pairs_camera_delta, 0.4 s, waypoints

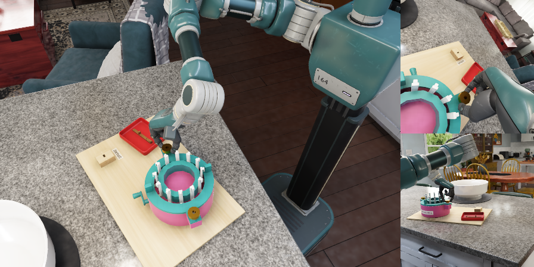R -88 36 786, 3 70 71, -87 -33 36, 12, tips 15 28 124, 15 67 125, 6 43 67, -10 41 60, -22 40 54. Base. Camera 721, -1 -66 -75

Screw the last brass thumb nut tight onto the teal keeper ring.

position x=+1 y=+0 z=+1 rotation rx=+0.0 ry=-2.4 rz=-2.2 grip=+2 thumb thumb_x=+0 thumb_y=-1 thumb_z=+0 index index_x=+0 index_y=+2 index_z=+0 middle middle_x=+0 middle_y=+0 middle_z=+0 ring ring_x=+0 ring_y=+1 ring_z=+0 little little_x=+0 little_y=+0 little_z=+0 | base forward=+0 left=+0 turn_left=+0.0
